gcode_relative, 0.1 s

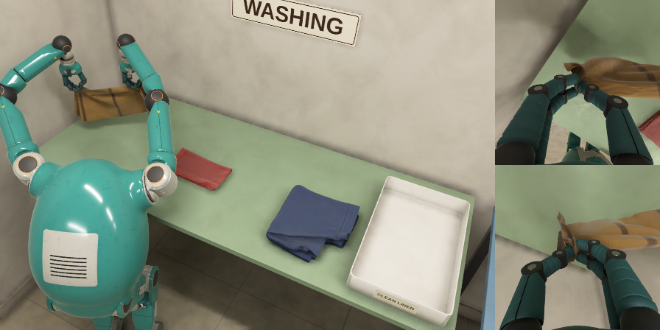R 656 9 263, 23 6 -97, -23 97 0, 0, tips 0 -12 144, 12 5 146, -12 3 146. L 605 252 260, 23 5 -97, 22 -97 1, 0, tips 0 8 146, 12 -6 146, -12 -5 147. Base. Camera -1011 -591 1297, 75 4 -66, 8 -100 3

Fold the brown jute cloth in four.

T1 G91 G1 X3.3 Y0.5 Z-6.9 A0.3 B-1.4 C-0.9 S0.0
T2 G91 G1 X5.3 Y1.1 Z-6.4 A0.4 B-1.4 C-1.0 S0.0
